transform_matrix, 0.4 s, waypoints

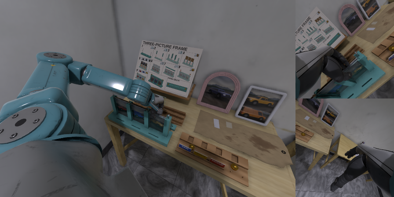R 395 -334 283, 0 0 -100, 100 0 0, 96, tips 15 -12 123, 21 106 124, 4 106 125. L 412 351 173, 2 -2 -100, -95 -31 -2, 20, tips 14 -24 124, 22 -59 125, 3 -59 125. Base. Head 51 39. Camera 118 66 605, 49 60 -63, 77 -64 0
right matrix: 0.000 1.000 0.000 0.395 1.000 0.000 0.000 -0.334 0.000 0.000 -1.000 0.283; gripper: 0.096; thumb: 0.015 -0.012 0.123; index: 0.021 0.106 0.124; middle: 0.004 0.106 0.125
left matrix: 0.307 -0.952 0.025 0.412 -0.952 -0.307 -0.018 0.351 0.025 -0.018 -1.000 0.173; gripper: 0.020; thumb: 0.014 -0.024 0.124; index: 0.022 -0.059 0.125; middle: 0.003 -0.059 0.125
base: 0.000 0.000 0.000
head: 0.883 0.688

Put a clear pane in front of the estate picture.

left matrix: 0.312 -0.950 0.029 0.424 -0.950 -0.313 -0.018 0.382 0.026 -0.022 -0.999 0.202; gripper: 0.016; thumb: 0.015 -0.031 0.124; index: 0.022 -0.060 0.125; middle: 0.005 -0.061 0.125
